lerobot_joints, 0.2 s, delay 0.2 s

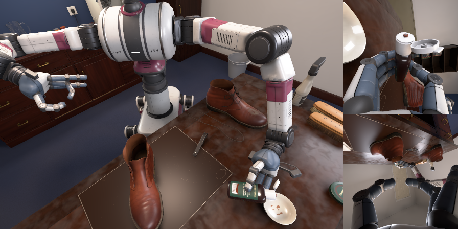R joints 117 75 87 120 -45 -52 -132, 508 -173 287, 14 82 -56, -97 22 7, 20, tips 0 -20 129, 23 103 129, 0 18 130, -23 103 129. L joints 119 41 -5 78 97 -74 5, 688 418 80, 80 -58 -13, -7 -32 94, 23, tips 0 23 144, 23 -17 146, 0 -18 146, -23 -17 146. Torso joints 136. Camera 905 250 631, -69 -13 -71, -9 99 -9
{"right_j1.pos": 117.4, "right_j2.pos": 75.1, "right_j3.pos": 86.9, "right_j4.pos": 119.8, "right_j5.pos": -45.4, "right_j6.pos": -51.9, "right_j7.pos": -131.6, "right_grip.pos": 16, "right_thumb_x.pos": 0.0, "right_thumb_y.pos": -19.9, "right_thumb_z.pos": 129.1, "right_index_x.pos": 23.0, "right_index_y.pos": 102.5, "right_index_z.pos": 129.3, "right_middle_x.pos": 0.0, "right_middle_y.pos": 17.5, "right_middle_z.pos": 130.1, "right_ring_x.pos": -23.0, "right_ring_y.pos": 102.9, "right_ring_z.pos": 128.8, "left_j1.pos": 119.3, "left_j2.pos": 41.2, "left_j3.pos": -5.1, "left_j4.pos": 77.7, "left_j5.pos": 97.2, "left_j6.pos": -73.9, "left_j7.pos": 4.8, "left_grip.pos": 18, "left_thumb_x.pos": 0.0, "left_thumb_y.pos": 22.6, "left_thumb_z.pos": 143.8, "left_index_x.pos": 23.0, "left_index_y.pos": -17.3, "left_index_z.pos": 146.3, "left_middle_x.pos": 0.0, "left_middle_y.pos": -17.7, "left_middle_z.pos": 146.4, "left_ring_x.pos": -23.0, "left_ring_y.pos": -17.3, "left_ring_z.pos": 146.1, "t1.pos": 136.1}

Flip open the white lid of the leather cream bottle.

{"right_j1.pos": 117.4, "right_j2.pos": 75.0, "right_j3.pos": 86.8, "right_j4.pos": 119.8, "right_j5.pos": -45.5, "right_j6.pos": -52.0, "right_j7.pos": -131.5, "right_grip.pos": 16, "right_thumb_x.pos": 0.0, "right_thumb_y.pos": -19.7, "right_thumb_z.pos": 129.1, "right_index_x.pos": 23.0, "right_index_y.pos": 102.4, "right_index_z.pos": 129.3, "right_middle_x.pos": 0.0, "right_middle_y.pos": 17.6, "right_middle_z.pos": 130.0, "right_ring_x.pos": -23.0, "right_ring_y.pos": 103.0, "right_ring_z.pos": 128.7, "left_j1.pos": 117.5, "left_j2.pos": 41.4, "left_j3.pos": -3.6, "left_j4.pos": 76.9, "left_j5.pos": 97.0, "left_j6.pos": -73.8, "left_j7.pos": 13.6, "left_grip.pos": 6, "left_thumb_x.pos": 0.0, "left_thumb_y.pos": -12.3, "left_thumb_z.pos": 124.9, "left_index_x.pos": 23.0, "left_index_y.pos": 3.0, "left_index_z.pos": 137.6, "left_middle_x.pos": 0.0, "left_middle_y.pos": 2.8, "left_middle_z.pos": 137.6, "left_ring_x.pos": -23.0, "left_ring_y.pos": 2.4, "left_ring_z.pos": 137.6, "t1.pos": 136.2}
